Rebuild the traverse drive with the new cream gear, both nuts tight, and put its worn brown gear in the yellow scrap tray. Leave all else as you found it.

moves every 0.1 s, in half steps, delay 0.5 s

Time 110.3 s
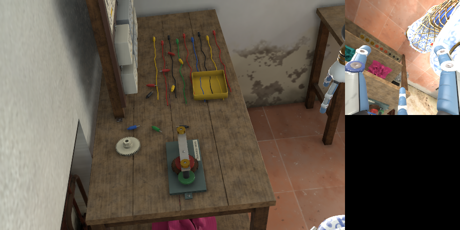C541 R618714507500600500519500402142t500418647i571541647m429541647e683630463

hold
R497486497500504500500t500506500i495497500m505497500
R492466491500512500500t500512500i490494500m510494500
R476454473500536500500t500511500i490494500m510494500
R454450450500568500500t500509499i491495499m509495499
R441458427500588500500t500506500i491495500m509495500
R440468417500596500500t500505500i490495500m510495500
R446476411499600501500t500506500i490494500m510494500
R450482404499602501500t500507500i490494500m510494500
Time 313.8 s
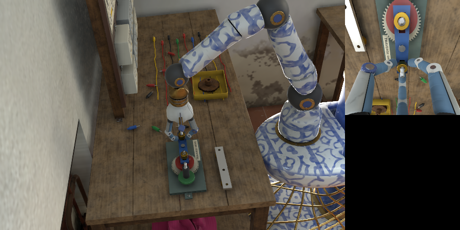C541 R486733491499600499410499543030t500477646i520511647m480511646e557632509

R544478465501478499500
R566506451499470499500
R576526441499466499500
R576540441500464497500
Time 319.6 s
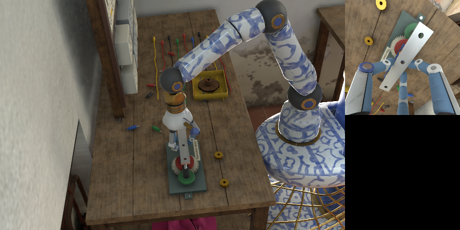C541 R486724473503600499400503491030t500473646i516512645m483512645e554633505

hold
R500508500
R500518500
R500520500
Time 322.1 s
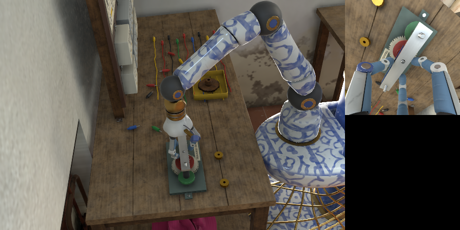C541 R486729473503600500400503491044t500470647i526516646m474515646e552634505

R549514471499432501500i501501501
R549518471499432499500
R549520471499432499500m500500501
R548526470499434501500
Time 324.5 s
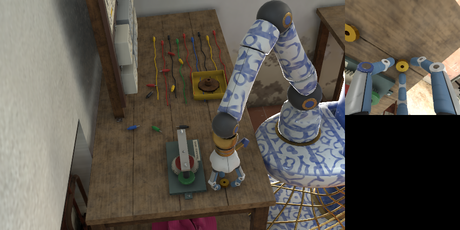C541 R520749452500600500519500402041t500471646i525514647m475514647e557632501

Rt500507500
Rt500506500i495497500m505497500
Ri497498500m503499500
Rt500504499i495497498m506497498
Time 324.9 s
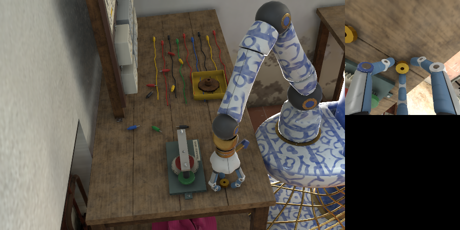C541 R520750452500600500519500402041t500471646i525514647m475514647e556632500

Rt500508496i491495495m509494495
Rt500508496i490495495m510494495
Rm509494495
Ri491495496
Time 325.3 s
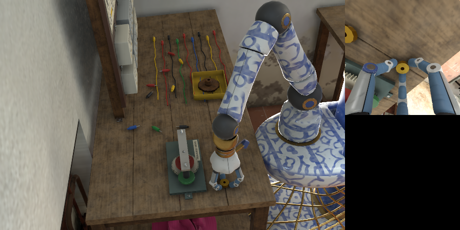C541 R520750452500600500519500402028t500478647i519511647m480511647e556632500

hold
Rt500508497
Rm509493496
R500494500i490495495m510493495
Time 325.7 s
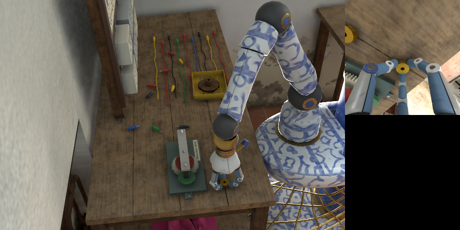C541 R520750452500600500519500402025t500480646i518510646m482511646e556632500

R500474500
R497448500500496500500t500509496i489494495
R483426502500476500500
R469414504499452499500t500510496i489494495m511492495
R460426504499436499500m512492494
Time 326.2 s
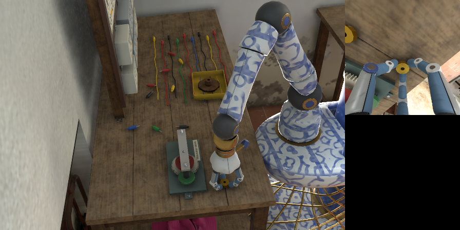C541 R520750452500600500519500402025t500480646i518510646m482511646e556632500

R456440505500428500500e488502519
R453454505501426501500
R453462505500426500500
R455470504500426500500
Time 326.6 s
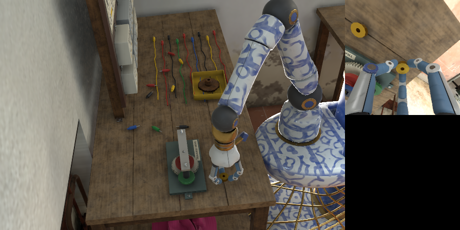C541 R519740452500600500526500403025t500480646i518510646m482510646e562630502

R455474504500428500500
R455478504500426500500
R453484505501426501500
R454490506500428503500
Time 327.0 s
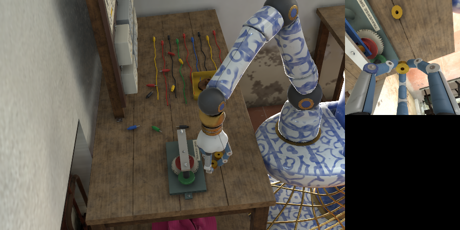C541 R509726453500600499570500428025t500480646i518510646m482510646e561630506

R457496504499430501500
R466506504500444500500
R477516502500462500500
R490514501500480500500
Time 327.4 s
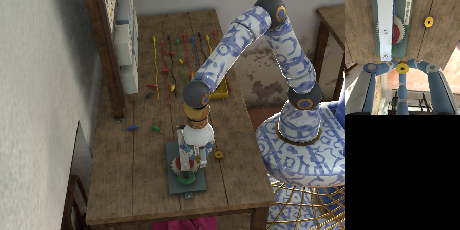C541 R500721454501600499597499475025t500480646i518510646m482510646e554633509

hold
hold
hold
R499502499500502503500
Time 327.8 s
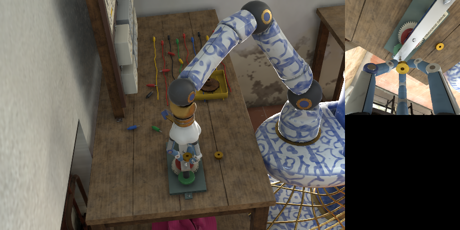C541 R491720455500600499597500524025t500480646i518510646m482510646e545638512

R499508499
R500510497501500501500
R499508499
R499504499
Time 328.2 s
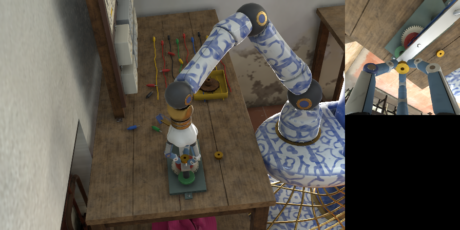C541 R489722455500600499595500532025t500480646i518510646m482510646e543639513

R501502499
R503502500
Rt500510495m511491494
R501502501
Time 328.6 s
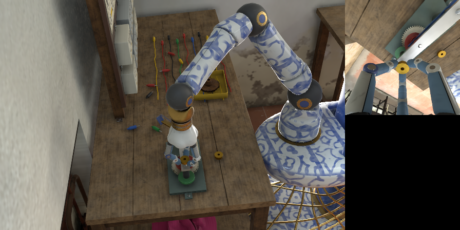C541 R489723454499600500595501532025t500480646i518510646m482510646e543639513

R500502503
hold
R497502503
R497502500
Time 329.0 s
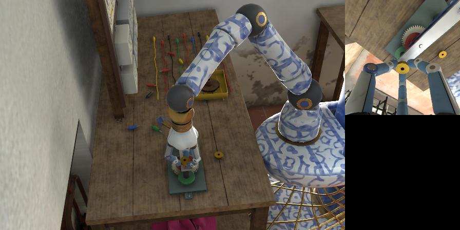C541 R489724454499600500595501532024t500480646i518510646m482510646e543639512

R497502497
R499502499
R501502499
R501502499
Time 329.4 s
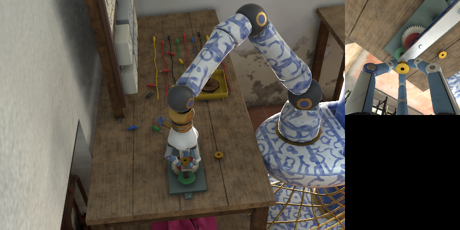C541 R489724455499600500595501532024t500480646i518510646m482510646e543639513

hold
hold
R500502500499546501500
R500502500499594501500
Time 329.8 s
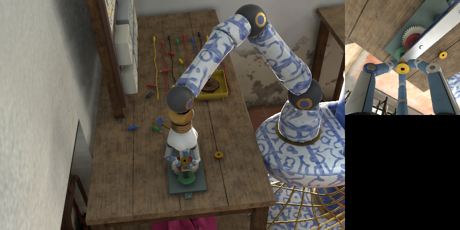C541 R489725454499600500595501532024t500481646i517511646m482510646e542640512

R500500500499614501500
R500500500499614501500
R501498499499616501500
R501498499497616500500
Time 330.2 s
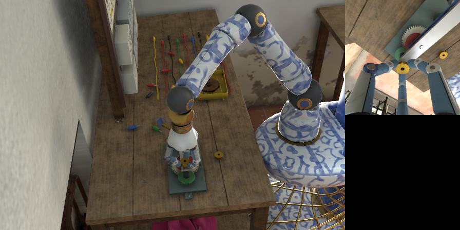C541 R489725454499600500595501532024t500480646i517510646m482510646e542640512

R501500499497616500500
R501498499500616500500
R501498499500616500500
R501498499497616500500
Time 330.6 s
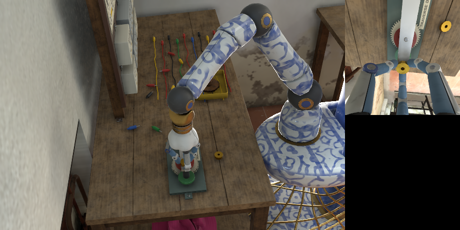C541 R489726455499600500591501458024t500480646i518510646m483510646e546637508

R500498500497616500500i488496495
R501498499499614501500
R500498497499616501500
R500498497497614500500
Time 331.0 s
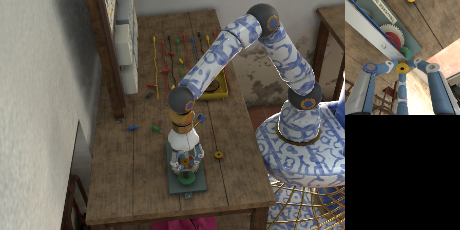C541 R489726454499600500528500404024t500480646i518509646m483510646e550635503

R499498499497616500500
R500498500499616501500
R500498500500614500500
R499498499497614500500
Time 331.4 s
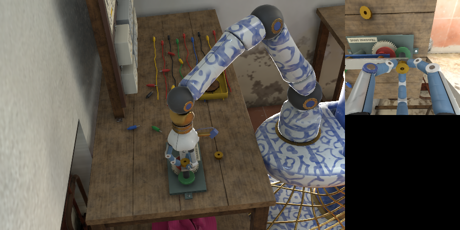C541 R489726454499600500446499416024t500480646i517510646m482510646e552634499

R499498499497614500500
R501498499499616501500
R499498499499614501500i490494495
R500498500499614501500
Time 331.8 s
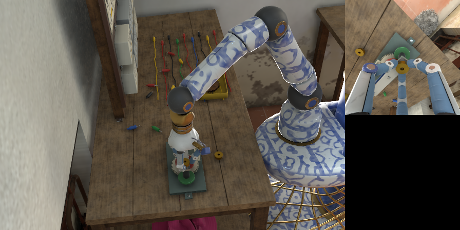C541 R489726454498600500401498485024t500480646i517510646m481509646e554634496

R500498500497616500500
R500498500497616500500
R500498500500616500500
R500498500500616500500t500507497i492495496m509493495e503502492
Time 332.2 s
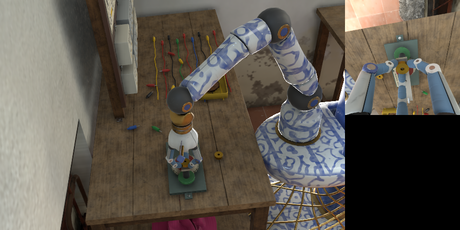C541 R489726454499600500423499564024t500480646i517511646m481510646e556634493

R500498500499616501500t500502499i497498499m503498499
R500498500499598501500t500499500i500501500m499500500
R501498499500520500500t500499500i500501500m498500500
R500500500501432499500t500498500i500501500m498500500
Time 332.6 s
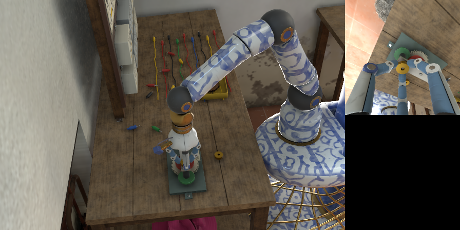C541 R489726454499600499498501600024t500481646i517510646m482510646e557634490

R500500500501386499500t500497500i501501499m497501500
R500500500500378500500t500496500i503501499m497502500
R500500500500378500500t500498500
R501498501501378501500t500498500
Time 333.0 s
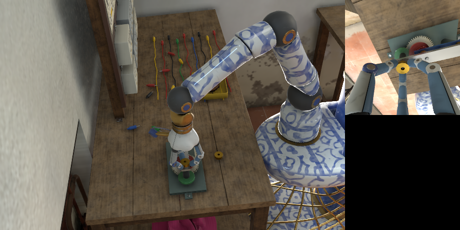C541 R489726454499600500570501571026t500480646i519510647m482511646e558634488

R500500500503380500500i502501500m499501500
R500498500503378500500t500498500
R500500500501378499500
R500500500501378499500t500499501i501500501
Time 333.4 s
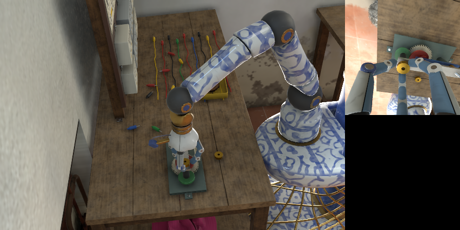C541 R489726454499600500512500599032t500476646i520512646m479512646e557634490

R500500500501380499500
R500498500501380499500
R501498501501378499500
R499500501500378500500
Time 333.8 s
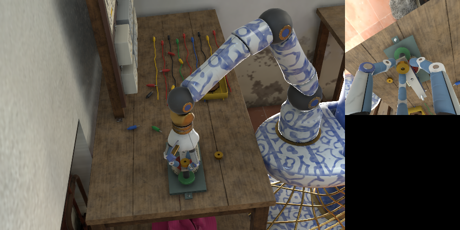C541 R489726454498600500430499572037t500474646i523513646m477513646e556634493

R500500500500378500500e488504522
R500500500503378500500
R500498500503380500500
R500498500501378499500
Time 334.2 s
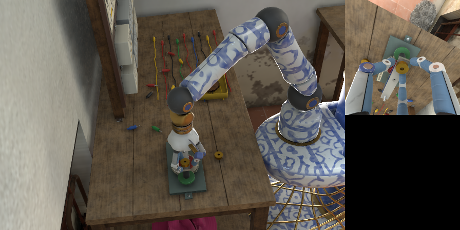C541 R489726454499600500400499491038t500473647i524514647m477513646e554634496

R499500501501378499500
R499500501503380500500
R500500500501380501500
R501500499501380499500
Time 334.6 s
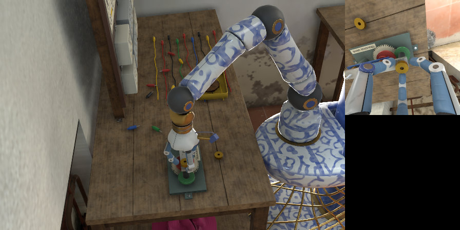C541 R489726454499600500445499416038t500473647i524514647m477513646e552635500

R500500500501378499500
R500500500501380499500
R501500501500378500500e480510529
R500498500500380500500t500503500i497498500m502499500
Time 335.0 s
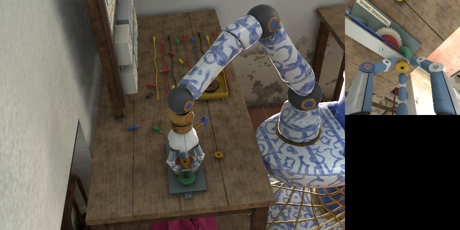C541 R489726454499600500531500405038t500473647i524514647m477513646e549636503

R500500500503380500500t500506500i495497500m504498500
R500500500503388500500
R500500500500428500500t500505500i495497500m504498500
R500500500500474500500i499500500m504498500
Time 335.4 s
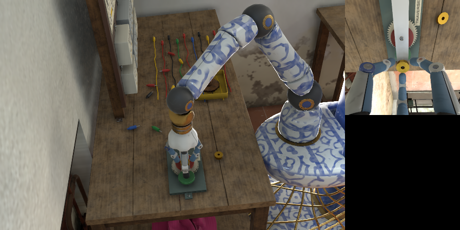C541 R489726454499600500593501464038t500473647i524514647m477513646e546637507

R500500500500496500500t500503499i496498498m503498499
Rt500506497i492495496m507496497
Rt500507496i489493494m508495495
R500498500500508500500i490494496
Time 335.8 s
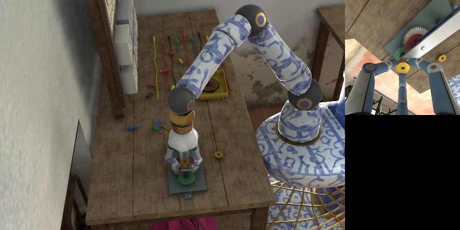C541 R489726454499600500588501548030t500478647i521512647m480512646e542640513

R500498500500550500500
R500498500499594501500i491495496m508496497
R500498500499616501500t500507497i490495495m508495496
R500498500497620500500t500508497i489494495m509494496
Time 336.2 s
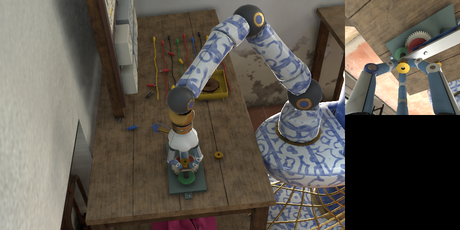C541 R489726454499600500581501558026t500480647i519511647m482511646e541641514

R500498500497620500500t500509496i487493494m511493495
R501498501499620501500
R501498501499622501500t500510496
R501498501497622500500
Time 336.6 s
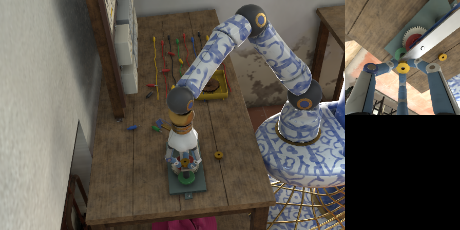C541 R489726454499600500596501527025t500481646i519510646m482511646e543639511

R503498500499620499500
R503498500500622500500
R501498499499620501500
R501498499499622501500
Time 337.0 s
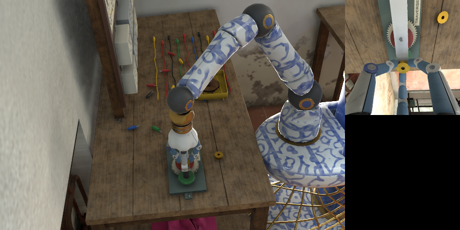C541 R489726455499600500582501442024t500481646i518510646m482510646e547636506

R501498499497620500500
R501498499497620500500
R501498499497620500500
R503498497500622500500
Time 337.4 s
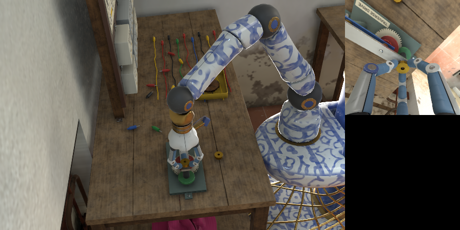C541 R489726455499600500506500400024t500481646i518510646m482510646e551635502

R501496499500622500500m512493494
R500498497499622501500
R500498497499620501500
R500498497497620500500
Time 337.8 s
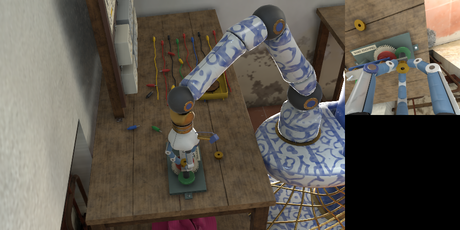C541 R490726455499600500426499433024t500481646i518510646m482510646e553634498

R499498499497620500500e505500493
R499496499499622501500
R499498499499620501500t500509496m513493493
R499498499499620501500
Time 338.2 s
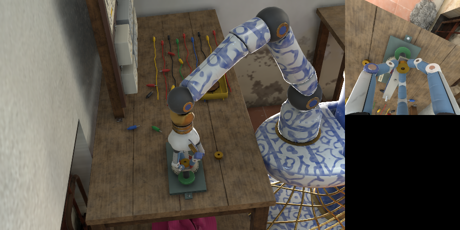C541 R490726454499600500401499516024t500481646i517510646m482510646e555634495

R500498500499622501500
R500498500499620501500t500506497i491494495m509494495
R500496500497622500500t500502499i496498499m503498499
R500496500499604499500t500499500i500501500m499500500
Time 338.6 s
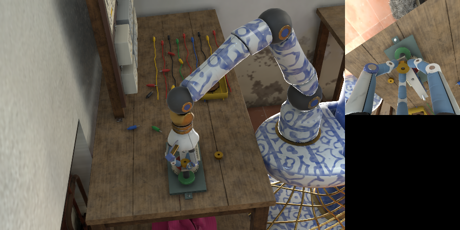C541 R490726454499600500450500587024t500481646i518511646m482510646e556634492

R500498500500522500500t500499500i500501500m498500500
R500498500501432501500t500499500i500501499m498501500
R501498501503388500500t500498500i501501499m497501500
R501500501503378500500t500495500i504502499m496502500
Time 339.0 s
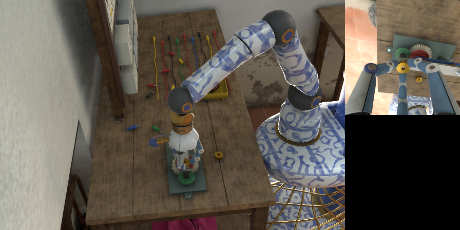C541 R489726454498600500536501593024t500481646i519510647m483511646e558634489

R501500501501378499500t500494500
R501500501501378499500
R500500500501380499500
R500500500500378500500
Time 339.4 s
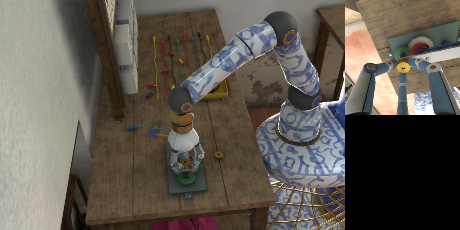C541 R489726454499600499554501584028t500480646i520512647m481512646e558634489

R499500501500380500500
R499500501503380500500
R500500500503380500500e488502519
R500500500501378499500
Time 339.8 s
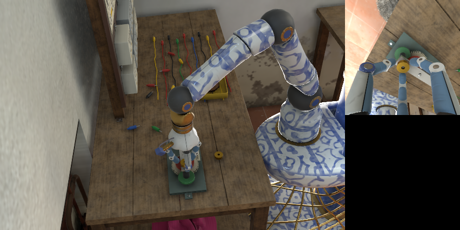C541 R490726454499600500468500595038t500474646i523514646m477513646e557634491

R499500501501380499500
R500500500501378499500
R500498500501378499500
R500500500500380500500
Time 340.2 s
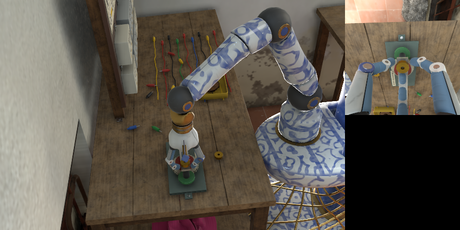C541 R489726454499600500406499534039t500473646i524514646m477514646e555634494

R500500500500378500500
R501500501503380500500
R500500500503378500500
R500500500503380500500
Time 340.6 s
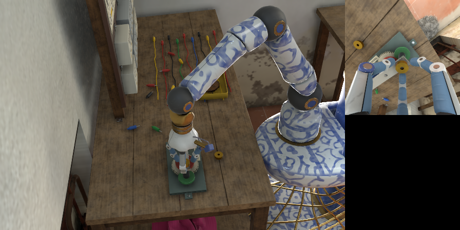C541 R489726454499600500415499448039t500473646i524514646m477514646e553634498

R500500500501378499500
R500500500501378499500
R500500500500380500500e483510526
R500498500500380500500
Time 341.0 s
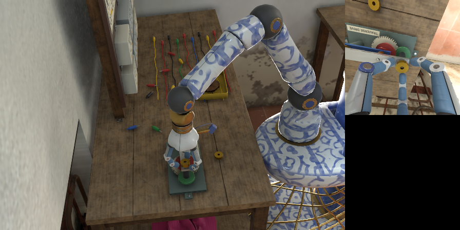C541 R489726454499600500487500401039t500473646i524514646m477514646e551635501

R500500500503378500500
R500500500503380500500t500502500i499499500m501499500
R500500500501378499500t500505500i494496500m503498500
R499500501501388499500i495497500
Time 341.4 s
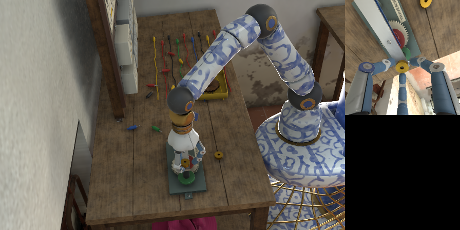C541 R489726454499600500569501428039t500473646i524514646m477514646e548636505

R500500500500428500500t500505500m503498500
Rt500504500i496498500m503498500
R500500500500496500500i501500500m503498500
R500500500t500501500i500499500m501499500
